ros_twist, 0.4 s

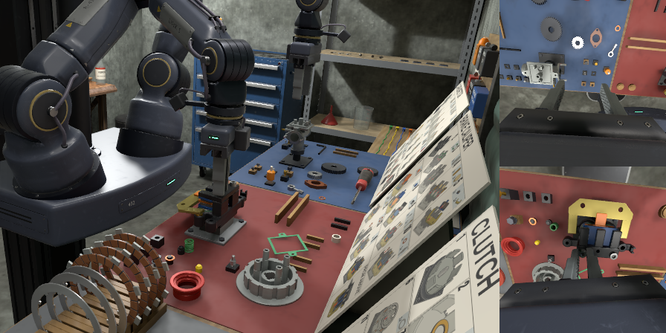R 366 -65 105, 0 0 -100, -19 98 0, 12. L 380 332 224, 0 0 -100, 0 -100 0, 60. Base. Camera 687 -714 411, -36 87 -34, 91 40 8

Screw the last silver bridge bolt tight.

right_twist: {linear: {x: 0.001, y: -0.001, z: 0.000}, angular: {x: 0.00, y: 0.01, z: 2.12}}
right_gripper: {position: 0.027}
left_twist: {linear: {x: 0.000, y: 0.000, z: 0.000}, angular: {x: 0.00, y: 0.00, z: 0.00}}
left_gripper: {position: 0.060}
cmd_vel: {linear: {x: 0.000, y: 0.000}, angular: {z: 0.000}}
